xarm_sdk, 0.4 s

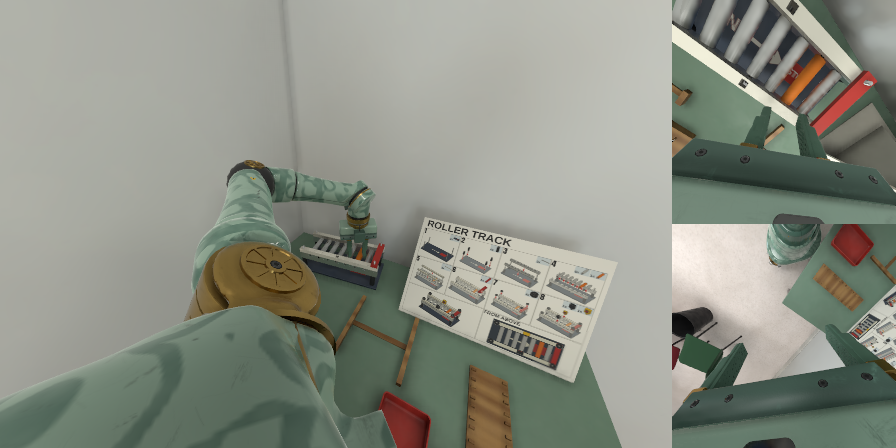R 379 -161 1319, 0 0 -100, 0 100 0, 110. L 340 619 932, 4 5 -100, 97 -25 3, 36. Base. Head 72 32. Camera 91 86 1404, 27 81 -53, 95 -31 0
right.set_servo_cartesian([378.5, -160.6, 1318.8, 180.0, 0.0, 180.0])
right.set_gripper_position(850)
left.set_servo_cartesian([340.0, 619.4, 932.3, 178.3, -3.4, 75.5])
left.set_gripper_position(278)
base.move(0.0, 0.0, 0.0)
head.move(71.7, 31.7)

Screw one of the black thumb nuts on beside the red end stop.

right.set_servo_cartesian([379.0, -160.8, 1318.6, 180.0, 0.0, 180.0])
left.set_servo_cartesian([230.7, 621.3, 918.1, 178.1, -1.3, 110.7])
base.move(0.1, -0.1, 0.0)
